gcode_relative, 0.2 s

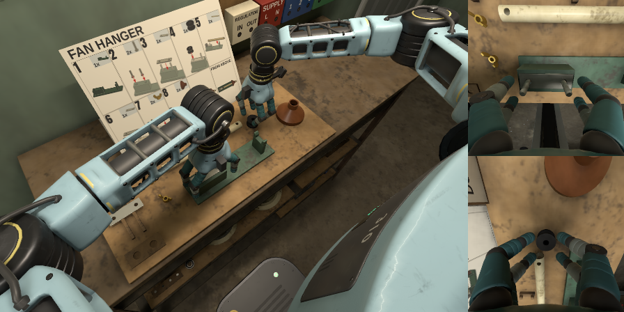R 494 -216 63, 0 0 -100, -100 3 0, 32, tips 19 -24 131, 19 24 131, -19 24 131, -19 -24 131. L 403 12 85, 1 0 -100, -3 -100 0, 94, tips 19 55 131, 19 -55 131, -19 -54 131, -19 55 131. Base. Camera 161 178 625, 39 -38 -84, -65 -76 5

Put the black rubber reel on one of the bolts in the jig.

T1 G91 G1 X0.5 Y0.3 Z-9.1 A0.3 B0.1 C0.2 S31.7
T2 G91 G1 X2.1 Y4.3 Z15.3 A0.0 B0.0 C-2.0 S82.5
T2 M100 (thumb) 0.0 -8.1 0.1
T2 M100 (index) 0.0 8.1 0.1
T2 M100 (middle) 0.0 8.1 -0.1
T2 M100 (ring) 0.0 -8.6 -0.7
